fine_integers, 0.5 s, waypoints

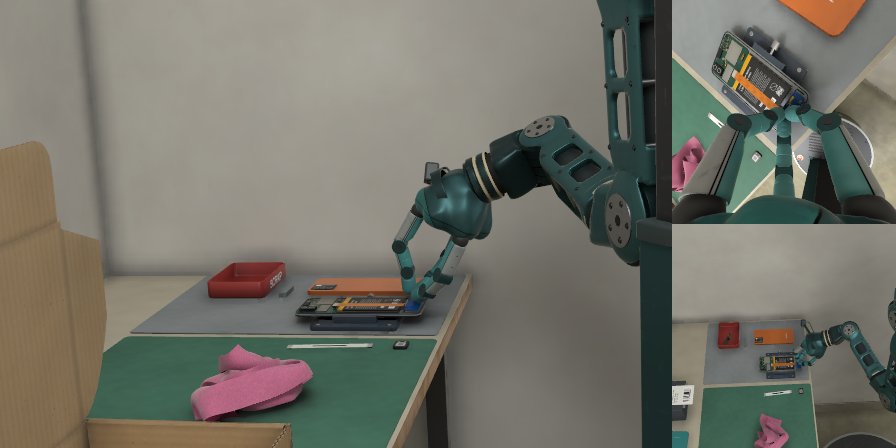R 404 89 42, 34 33 -88, -47 -75 -46, 1, tips 0 -8 152, 9 5 153, -7 4 154. Base. Camera -823 703 395, 91 -38 -19, -39 -92 -6
40413,8865,4188,-25784,7756,-3357,95,0,-763,15228,881,508,15283,-738,426,15353,0,0,0

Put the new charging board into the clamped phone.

40598,8820,3827,-25754,7872,-3376,0,0,-509,15105,359,196,14979,-121,116,15026,14,0,0
